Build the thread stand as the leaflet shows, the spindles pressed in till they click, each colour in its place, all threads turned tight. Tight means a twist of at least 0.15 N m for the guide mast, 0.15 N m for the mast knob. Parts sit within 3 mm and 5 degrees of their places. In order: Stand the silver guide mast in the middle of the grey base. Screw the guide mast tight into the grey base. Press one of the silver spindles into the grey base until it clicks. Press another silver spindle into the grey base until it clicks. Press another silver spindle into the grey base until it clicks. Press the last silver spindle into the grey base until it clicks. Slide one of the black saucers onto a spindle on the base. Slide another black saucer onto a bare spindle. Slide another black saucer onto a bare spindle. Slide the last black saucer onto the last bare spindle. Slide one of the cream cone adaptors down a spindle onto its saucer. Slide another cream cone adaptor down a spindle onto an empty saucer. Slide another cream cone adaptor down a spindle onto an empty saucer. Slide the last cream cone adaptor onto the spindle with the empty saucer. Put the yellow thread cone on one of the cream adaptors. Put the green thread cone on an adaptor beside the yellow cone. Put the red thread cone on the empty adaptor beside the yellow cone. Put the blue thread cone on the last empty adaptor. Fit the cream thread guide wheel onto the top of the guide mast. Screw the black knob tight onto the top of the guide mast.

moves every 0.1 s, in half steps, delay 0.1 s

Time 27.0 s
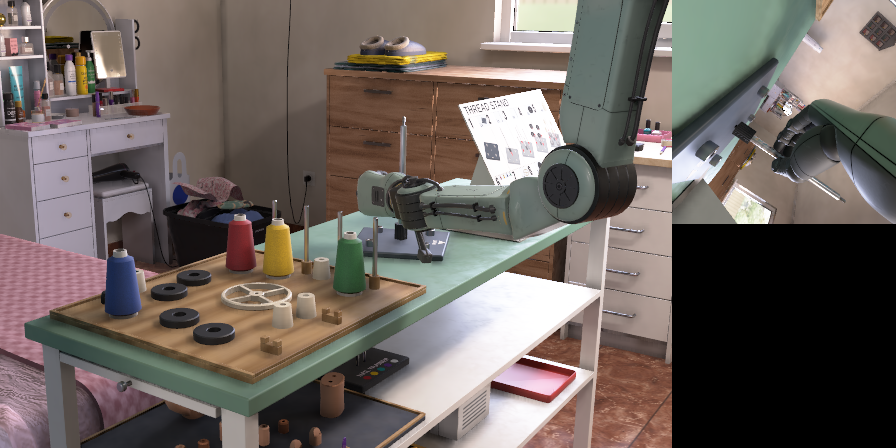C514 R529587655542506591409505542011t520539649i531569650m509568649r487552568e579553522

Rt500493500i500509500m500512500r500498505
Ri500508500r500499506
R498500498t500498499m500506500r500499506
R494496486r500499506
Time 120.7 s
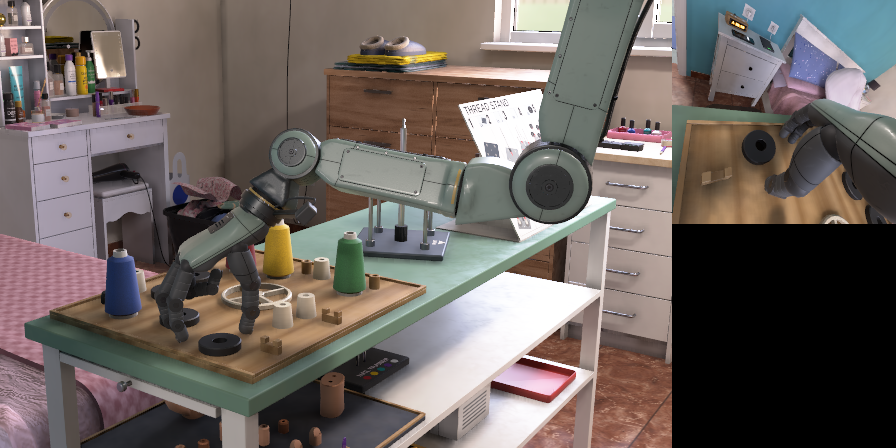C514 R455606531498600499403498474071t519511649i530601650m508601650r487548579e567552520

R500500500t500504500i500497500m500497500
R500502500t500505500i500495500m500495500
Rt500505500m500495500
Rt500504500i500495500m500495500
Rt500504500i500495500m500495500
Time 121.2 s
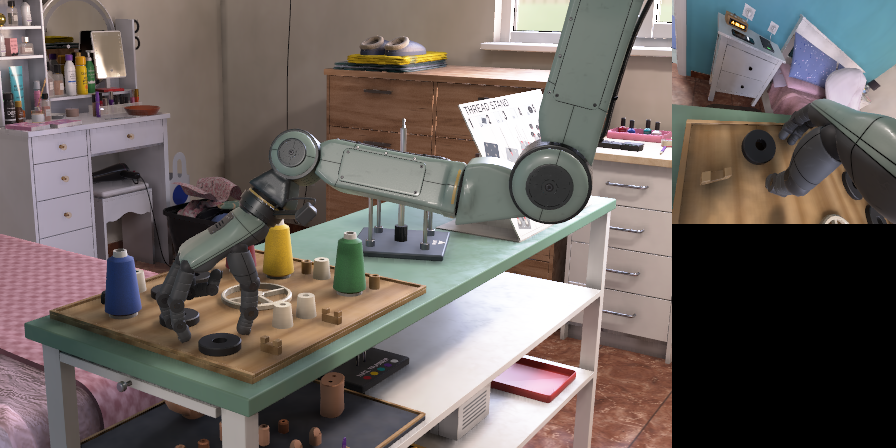C514 R455607531498600499403498474062t519515649i530596650m508596650r487548579e567552520

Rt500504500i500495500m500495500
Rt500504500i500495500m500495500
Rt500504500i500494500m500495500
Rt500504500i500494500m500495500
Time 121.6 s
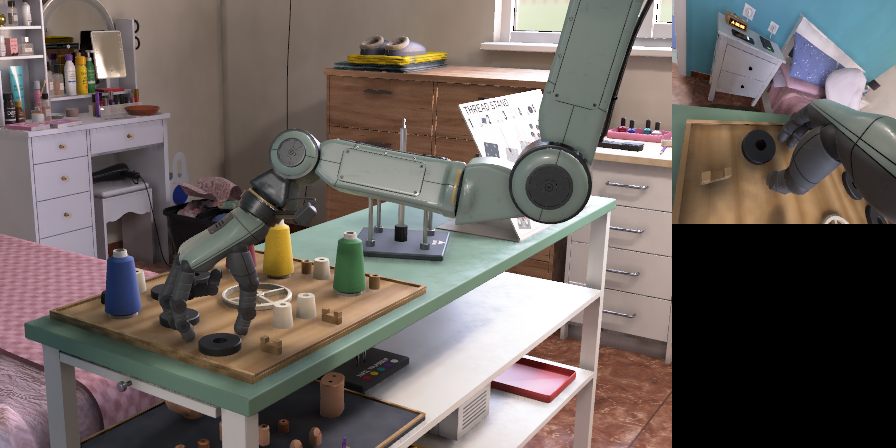C514 R455607531498600499403498474052t519519649i530590650m508590650r487548579e567552520

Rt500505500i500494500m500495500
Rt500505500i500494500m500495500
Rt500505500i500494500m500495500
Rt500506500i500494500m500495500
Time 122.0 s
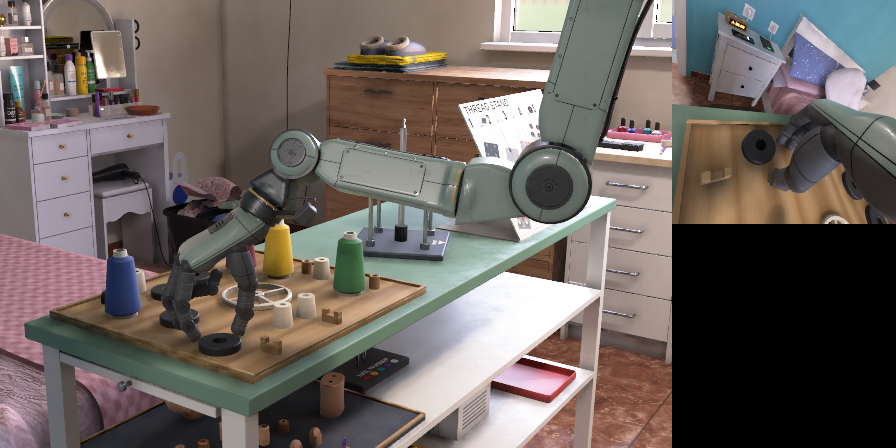C514 R455606531498600499403498474040t519523649i530582650m508584650r487548579e567552520

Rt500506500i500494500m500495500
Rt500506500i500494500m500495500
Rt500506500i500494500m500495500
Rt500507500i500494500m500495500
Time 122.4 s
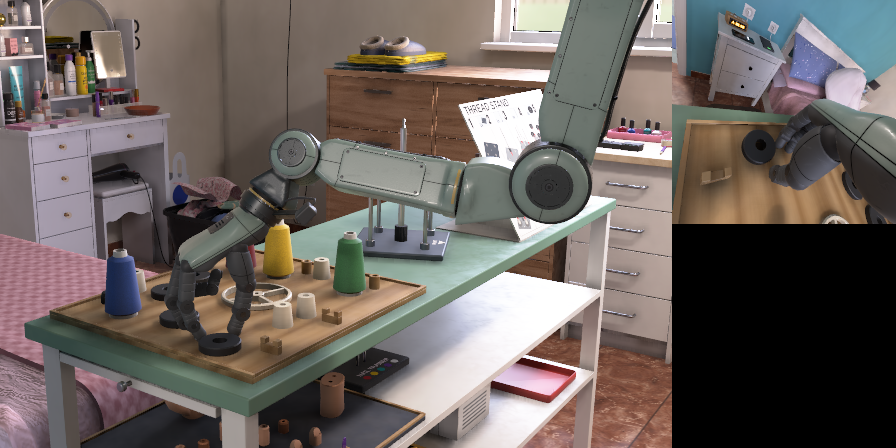C514 R455606531498600499403498474028t520529649i530574650m508577650r487548579e567552520

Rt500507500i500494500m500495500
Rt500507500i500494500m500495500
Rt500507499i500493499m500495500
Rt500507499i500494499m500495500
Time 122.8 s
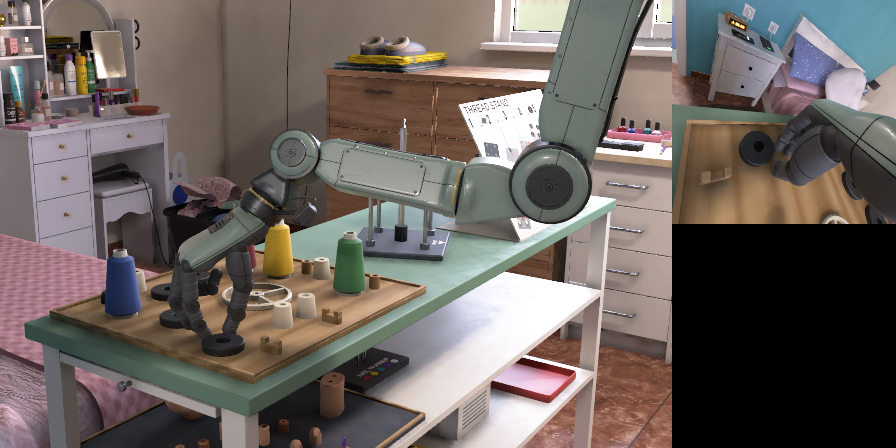C514 R455606531498600499403498474014t520536649i531567651m508571650r487548579e567552520

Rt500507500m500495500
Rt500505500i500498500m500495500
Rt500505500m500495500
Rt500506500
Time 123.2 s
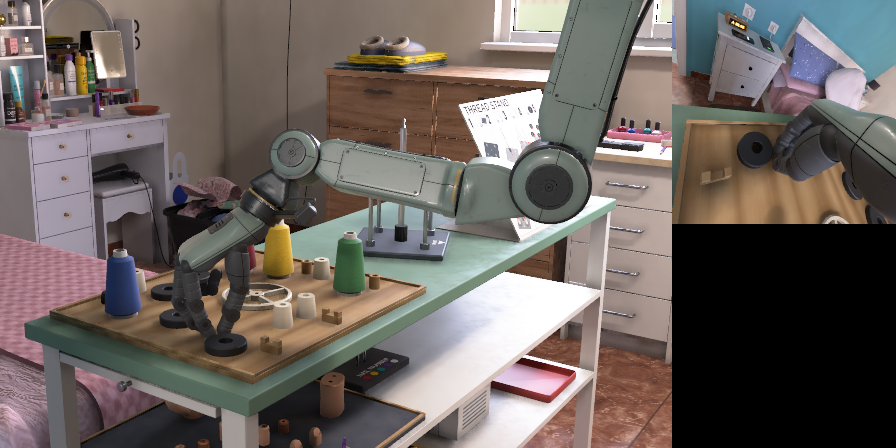C514 R455607531498600499403498474001t520543649i531562650m508565650r487548579e567552520

Rt500506500
R500498500t500501500i500504500m500504500
R500482500t500495499i500508500m500508500
R500464500t500491499i500511500m500510500
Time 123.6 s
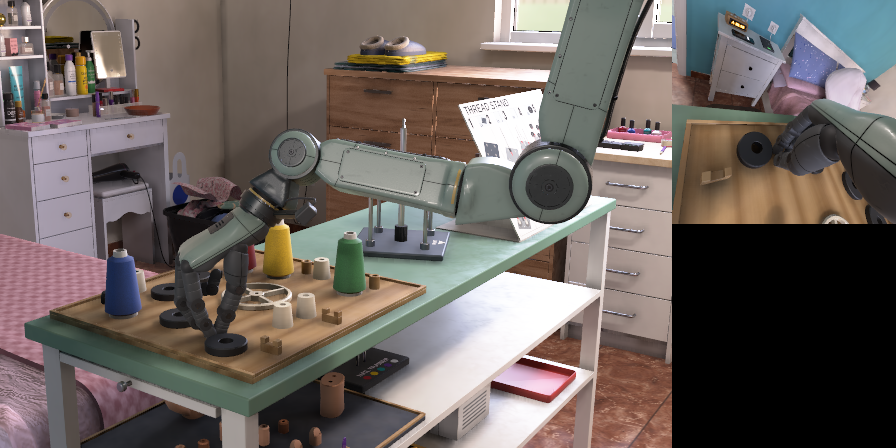C514 R455606531498600499403498474000t520548649i531564650m508564650r487548579e567552520

R502454500500508500500t500489500i500512500m500511500
R504452498500516500500t500488500i500511500m500511500
R504456496500520500500t500488500i500511500m500511500
R506464498500524498500t500489500i500511500m500511500
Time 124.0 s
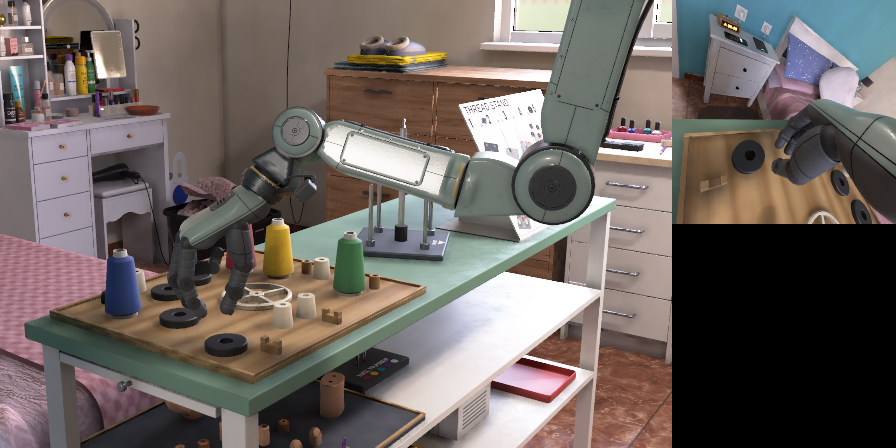C514 R456596531497600499402497482025t520534649i531578650m508578650r487548579e568552519

R508470498500526498500t500489500i500511500m500511500
R508476498502526498500t500489500i500511500m500511500
R508478496502526498500t500488500i500511500m500511500
R508480496500526498500t500488500i500511500m500511500
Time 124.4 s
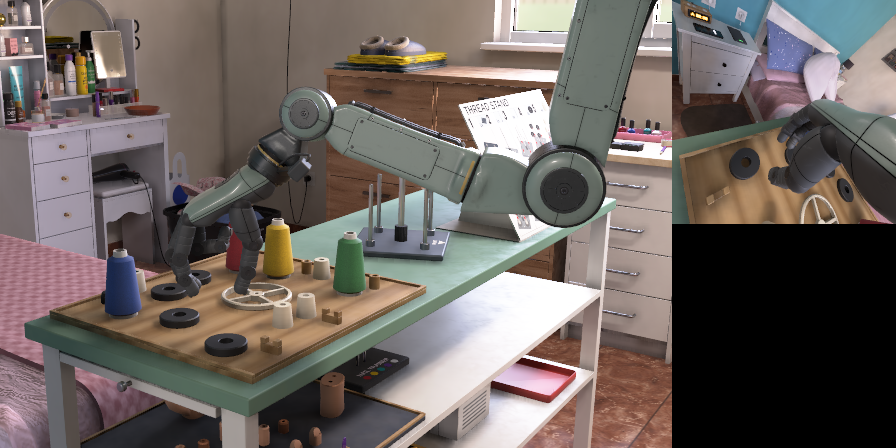C514 R458589530499600500400499502052t519521649i531592650m508592650r487548579e571553517

R508482496500526498500t500492500m500507500
R510484498500526498500
R510486496500526500500
R510488496502526500500
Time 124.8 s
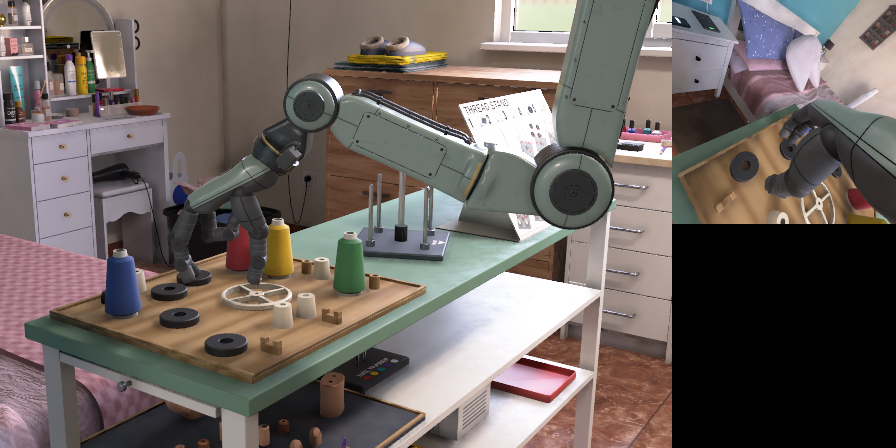C514 R460585530500600500403500523070t519511649i531601650m508601650r487548579e573553516

R510488496502526500500
R510488496500526500500
R510490496500526500500
R510492496502526500500
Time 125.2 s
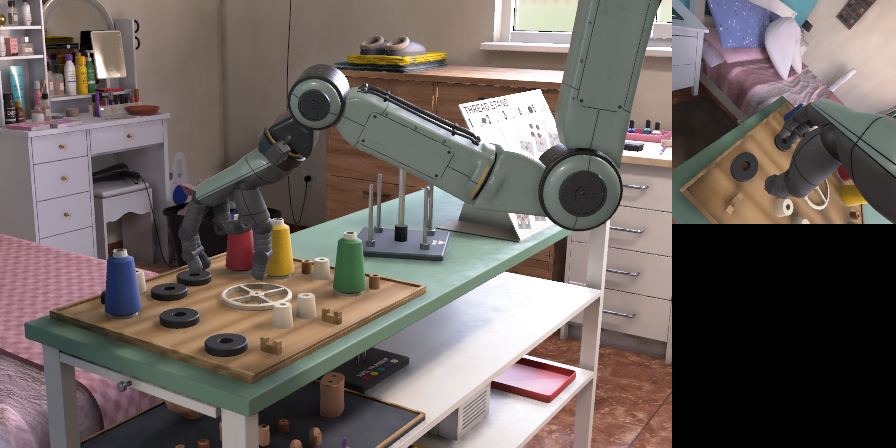C514 R462583529499600501410499543071t519511649i531601650m508601650r487548579e573553515

R510494496502526500500
R508496494500526500500
R508500492500524500500
R510504492500524500500
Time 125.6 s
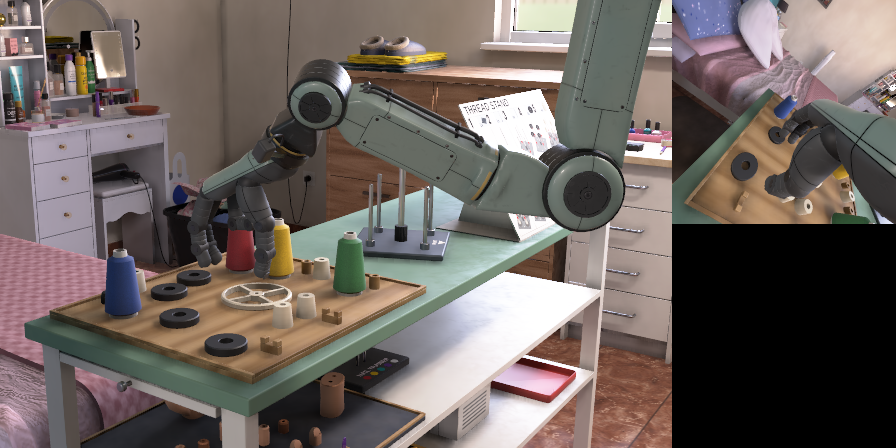C514 R464582528499600501420498560071t519511649i531601650m508601650r487548579e573553514

R508510492500524500500
R506518490500522500500
R500522492500514500500
R496522494
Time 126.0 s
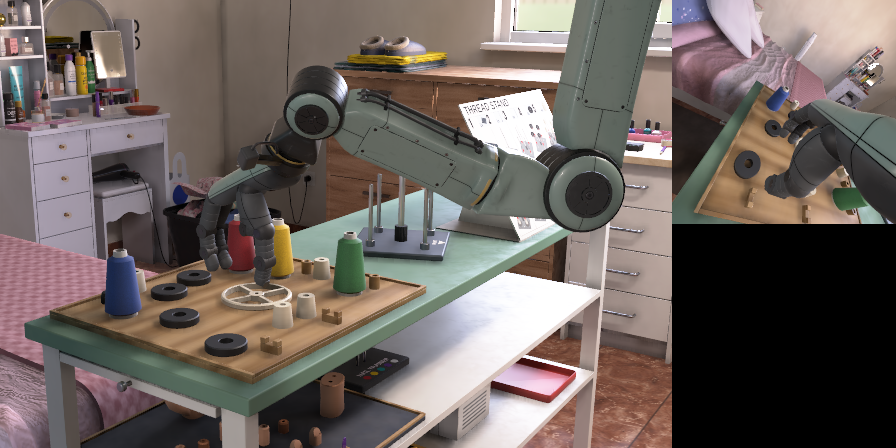C514 R466585526498600502432498573071t519511649i531601650m508601650r487548579e572553514

R498512498
R500504500500500500500
hold
hold
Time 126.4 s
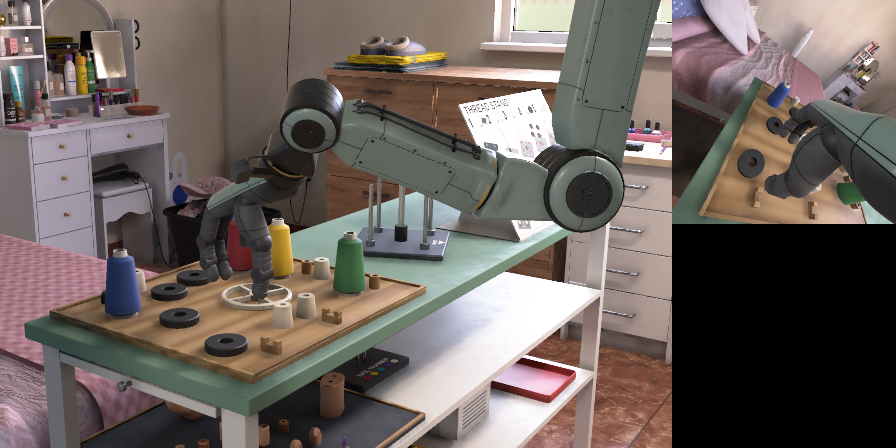C514 R465587525498600502432498574071t519511649i531601650m508601650r487548579e572553513

R490520492
R480540484
R478550482
R482552484
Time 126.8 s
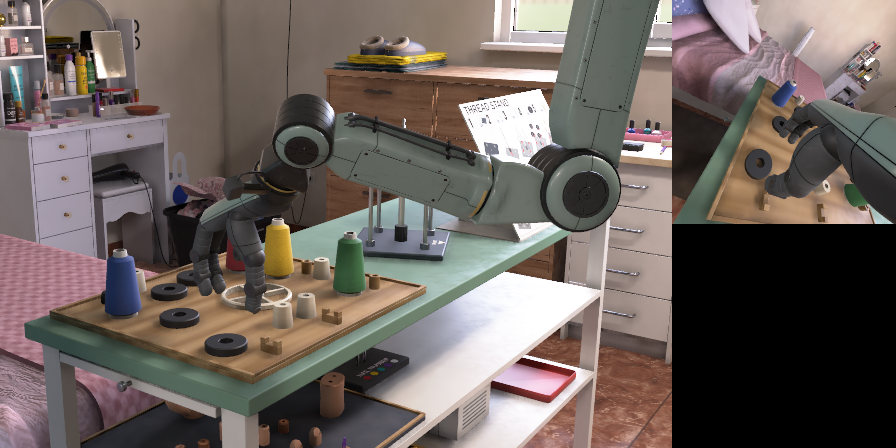C514 R462594523499600502432498574071t519511649i531601650m508601650r487548579e570553513

R492550490
R498544498
R502536500
R500526500
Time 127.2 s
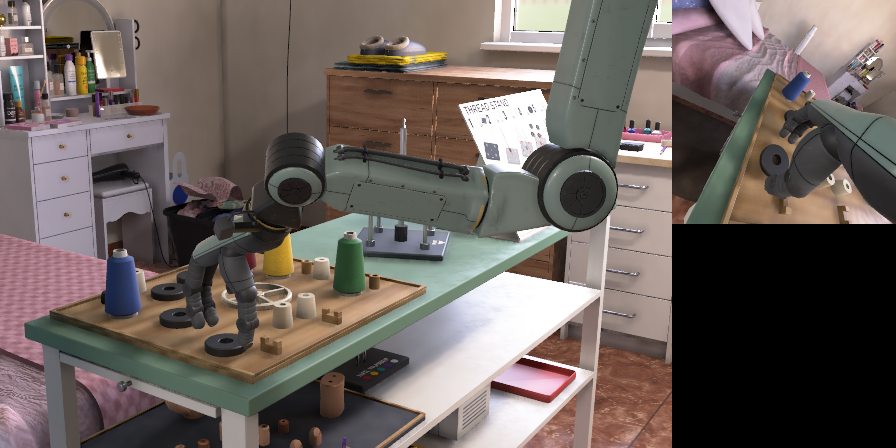C514 R461604521499600502432498574071t519511649i531601650m508601650r487548579e570553513

R500514500
hold
hold
hold
R500502502t500506500i500496500m500496500
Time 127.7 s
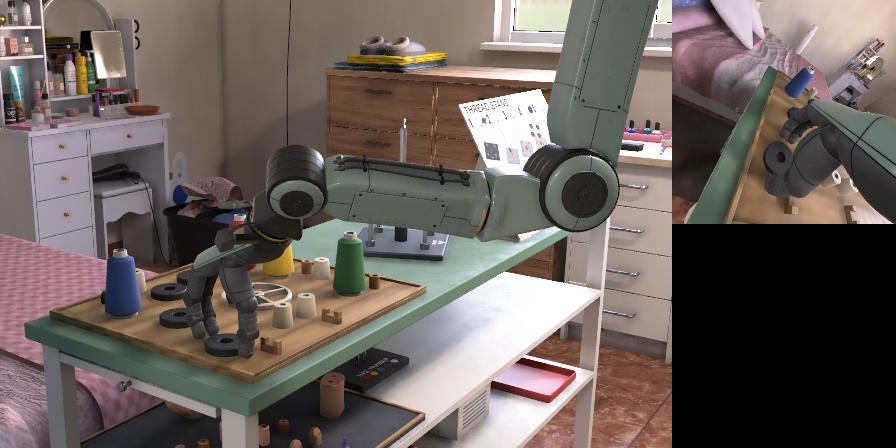C514 R461606521498600502432498574071t519511649i531601650m508601650r487548579e571553513

Rt500507500i500495500m500495500
R500502500t500507500i500495500m500495500
Ri500495500m500495500
Rt500504500i500495500m500495500
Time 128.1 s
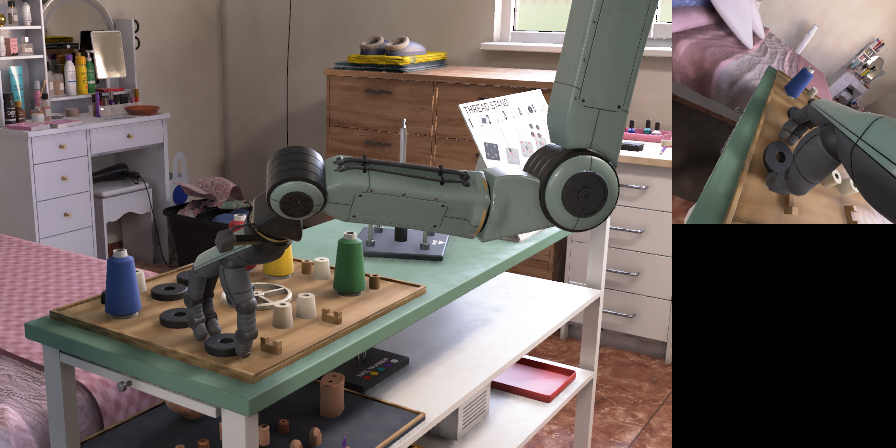C514 R461607521498600502432498574059t519517649i531595650m508595650r487548579e571553513

Ri500495500m500495500
Rt500504500i500495500m500495500
Rt500504500i500495500m500495500
Rt500499500i500496500m500499500
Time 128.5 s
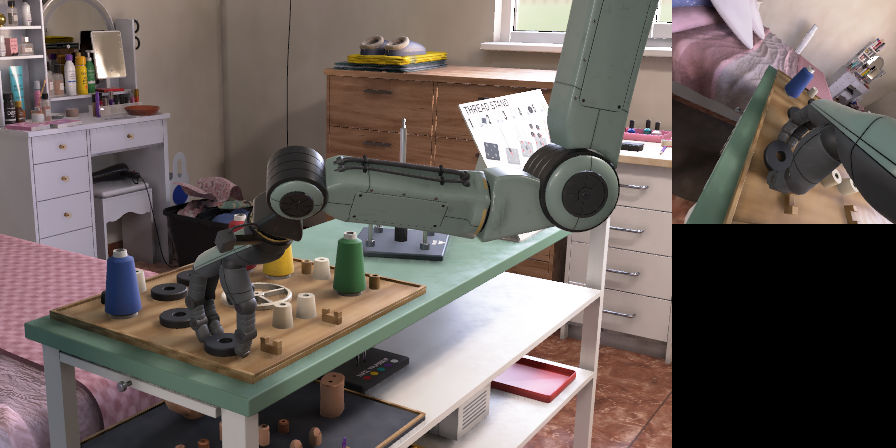C514 R461607521499600501432498574051t519519649i531589650m508589650r487548579e571553513

Rt500501500i500501500m500499500
Rt500505499i500499500m500498499
Rt501510499i500498500m500496499r500501497
Rt501512498i500495499m500495498r500500496
Rt501510499
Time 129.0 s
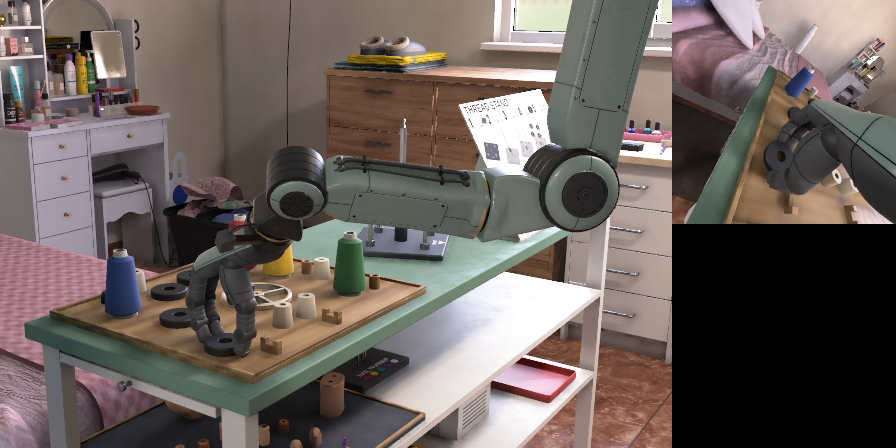C514 R461607521499600502432498574049t520521648i531589650m508589650r487548577e571553513

Rt500510499i499494499m500493499r500500497
Rm500494499r500500497
R500496500r500500497
R500480500t500511499r500501497
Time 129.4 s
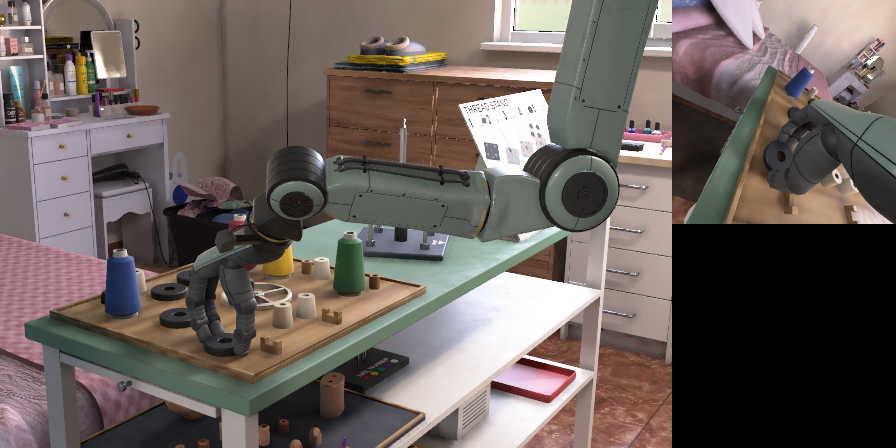C514 R461606521498600502432498574049t519520649i531588650m508589650r487548573e571553513

R502460502r500501497
R506448518500502500500
R513446540502504500500r500501497
R521448564502504500500
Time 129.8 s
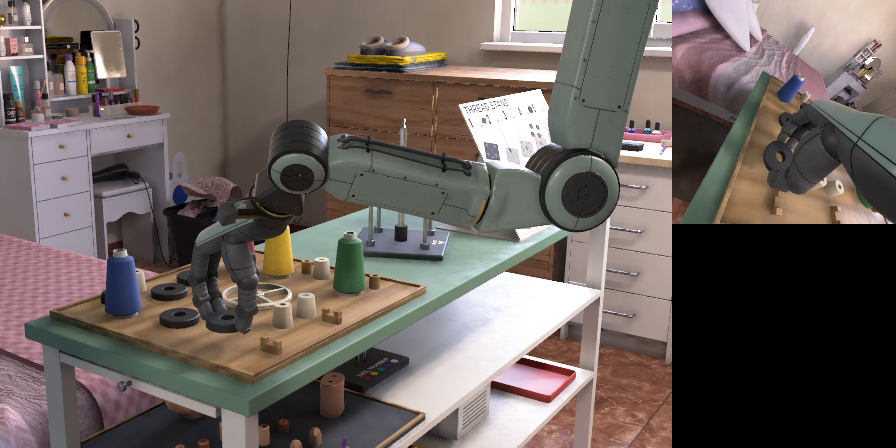C514 R462596526498600502434497575049t519521649i531588650m508589650r487549570e571553513

R529452582500504500500
R533460590500504500500r499502499
R535464594500506498500
R537468596500506498500
